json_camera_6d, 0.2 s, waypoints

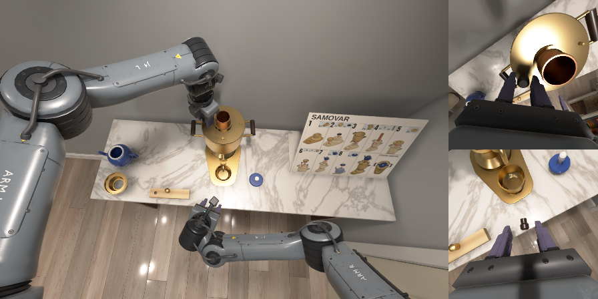R -48 219 815, 20 -15 97, 92 36 -14, 49. L -66 -107 742, 0 36 93, 71 66 -25, 32. Base. Head 5 69. Camera 917, 0 -36 -93
{"right": {"position": [-0.048, 0.219, 0.815], "rotation": [0.324, -0.922, -0.213, 0.924, 0.357, -0.138], "gripper": 0.049}, "left": {"position": [-0.066, -0.107, 0.742], "rotation": [0.706, -0.660, 0.256, 0.708, 0.659, -0.254], "gripper": 0.032}, "base": [0.000, 0.000, 0.000], "head": [0.080, 1.202]}

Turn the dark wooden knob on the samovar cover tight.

{"right": {"position": [-0.048, 0.219, 0.815], "rotation": [0.322, -0.923, -0.213, 0.925, 0.354, -0.136], "gripper": 0.048}, "left": {"position": [-0.066, -0.107, 0.743], "rotation": [0.269, -0.899, 0.344, 0.963, 0.253, -0.093], "gripper": 0.032}, "base": [0.000, 0.000, 0.000], "head": [0.063, 1.200]}
